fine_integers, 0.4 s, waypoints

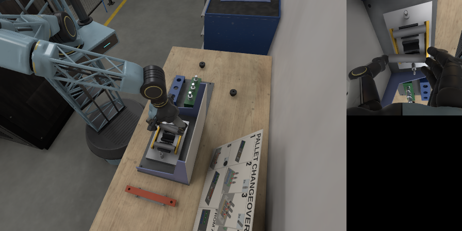R 740 -27 131, 7 4 -100, -99 -12 -8, 95, tips 0 -52 176, 30 66 178, 0 66 178, -30 61 178. Camera 1067 -304 849, -41 38 -83, 79 61 -11
73971,-2742,13110,-22987,20276,-449,9455,0,-5173,17583,3034,6622,17816,0,6612,17838,-3034,6066,17795

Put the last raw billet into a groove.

73693,-3724,10564,-25419,17745,-629,7920,0,-3980,17484,3034,6630,17808,0,4750,17926,-3034,6138,17811
